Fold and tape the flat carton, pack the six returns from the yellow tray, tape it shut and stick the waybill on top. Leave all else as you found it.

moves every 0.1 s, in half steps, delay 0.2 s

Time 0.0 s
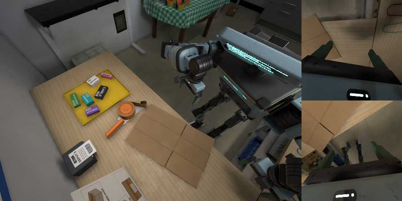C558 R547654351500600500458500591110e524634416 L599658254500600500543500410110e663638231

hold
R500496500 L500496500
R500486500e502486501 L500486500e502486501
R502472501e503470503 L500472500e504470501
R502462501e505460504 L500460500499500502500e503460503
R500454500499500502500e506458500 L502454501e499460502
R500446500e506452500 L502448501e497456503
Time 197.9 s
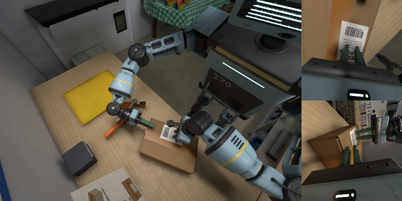C558 R501668311591527467526404493010e481625394 L524671302475596509534500594018e595616245

R502512499 L442506521
L451506517
L463506512
L479506507
hold
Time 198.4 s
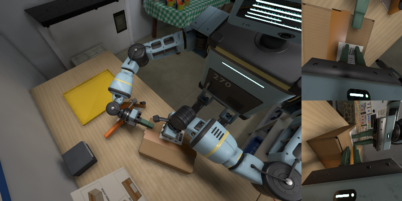C558 R501668311591527467526404493010e481625394 L513671306475596509534500594018e586616253

hold
hold
R502500501 L496494499
R498486501502500501505 L498480499499500502505
R490464507 L509458498
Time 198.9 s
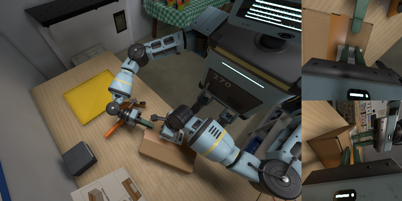C558 R501668311591527467526404493011e481625394 L512671307475596509535500594018e585616253

R479444517500500500517 L528442498500500500512
R465438536 L551436502
R454440553502500501522e490460541 L570438510500500500516
R446442566e491460545 L581442515
R450448567500498500514 L582448517501500498511
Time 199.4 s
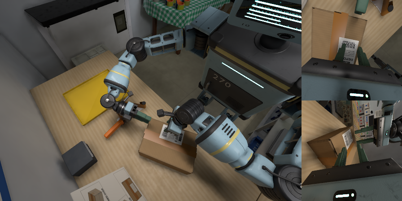C558 R493654318590528467526404492046e479618401 L522656307474596509535501594049e590608248

R460460553 L567458513
R471470535 L547470509
R484486518 L524486505
L508498502
R500502500
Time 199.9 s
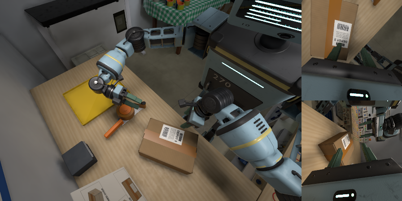C558 R484644331590528468527404492060e478612409 L537646311474596509535500594060e595603243

hold
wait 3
R502502501
hold
hold
hold
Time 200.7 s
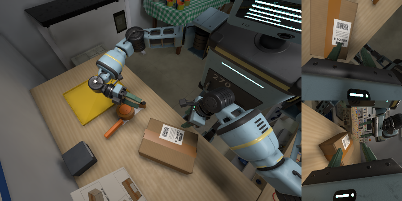C558 R484644331591528468527404492060e478612409 L537646311474596509535500594060e595603244

hold
hold
hold
hold
hold
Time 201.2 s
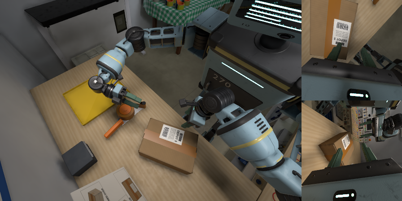C558 R484644331591528468527404492060e478613409 L537646311474596509535500594060e595603244

hold
hold
hold
hold
hold
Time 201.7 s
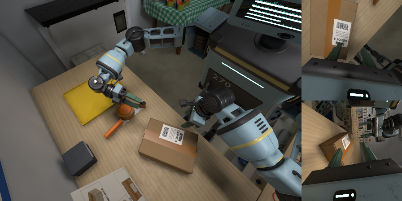C558 R484644331591528468527404492060e478613409 L537646311474596509535500594060e595603244

done
